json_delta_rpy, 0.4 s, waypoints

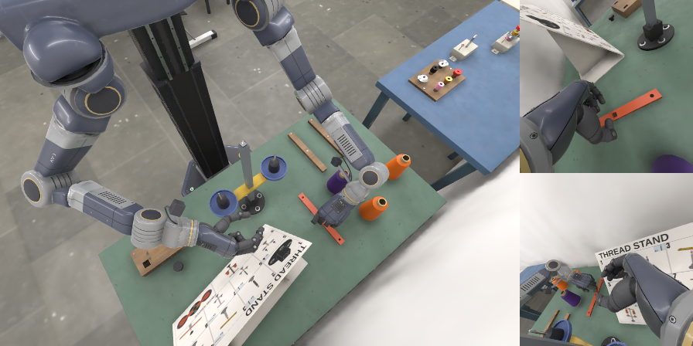R 453 -100 267, 0 89 -45, 100 -1 -1, 36, tips 15 21 124, 24 72 125, 6 72 125, -10 40 66, -21 39 60. L 531 133 42, -3 -2 -100, -4 100 -2, 20, tips 17 -23 106, 17 -71 108, 6 -44 75, -10 -41 66, -22 -39 60. Base. Camera 579 -160 900, -33 23 -92, 61 79 -1

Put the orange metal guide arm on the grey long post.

{"right": {"position": {"x": -0.1, "y": 0.2, "z": 0.0}, "thumb": {"thumb_x": 0.1, "thumb_y": -0.1, "thumb_z": 0.0}, "index": {"index_x": 0.5, "index_y": 0.4, "index_z": 0.0}, "middle": {"middle_x": 0.0, "middle_y": 0.4, "middle_z": 0.0}, "ring": {"ring_x": -0.1, "ring_y": 0.2, "ring_z": -0.5}, "little": {"little_x": 0.3, "little_y": -0.1, "little_z": 0.1}}, "left": {"position": {"x": 2.7, "y": -2.9, "z": -46.6}, "rotation": {"roll": 1.1, "pitch": -1.6, "yaw": -2.5}, "thumb": {"thumb_x": 0.0, "thumb_y": 0.6, "thumb_z": -0.4}, "index": {"index_x": 0.1, "index_y": 0.7, "index_z": -0.2}, "middle": {"middle_x": 0.0, "middle_y": 0.0, "middle_z": 0.1}, "ring": {"ring_x": 0.0, "ring_y": -0.2, "ring_z": 0.0}, "little": {"little_x": 0.1, "little_y": 0.0, "little_z": 0.3}}, "base": {"forward": 0.1, "left": 0.0, "turn_left": 0.0}}
